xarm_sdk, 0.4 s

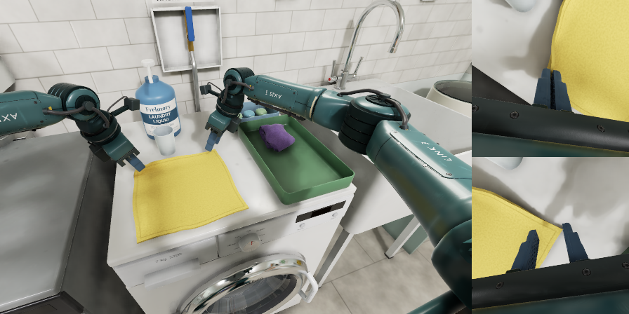R 645 -153 889, 20 33 -92, 74 -67 -8, 36. L 594 56 907, 19 -27 -94, -92 -40 -7, 3. Base. Head -20 39. Camera 110 -30 1277, 73 -27 -63, -34 -94 0
right.set_servo_cartesian([645.3, -152.8, 888.7, -175.3, -21.9, 46.1])
right.set_gripper_position(278)
left.set_servo_cartesian([594.0, 55.5, 907.0, -175.7, -18.9, -68.0])
left.set_gripper_position(21)
base.move(0.0, 0.0, 0.0)
head.move(-20.2, 39.1)

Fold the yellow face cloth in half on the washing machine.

right.set_servo_cartesian([646.1, -150.7, 865.6, -175.8, -22.1, 46.3])
left.set_servo_cartesian([594.0, 55.5, 907.0, -175.6, -18.9, -68.1])
left.set_gripper_position(12)
base.move(0.0, 0.2, 0.0)
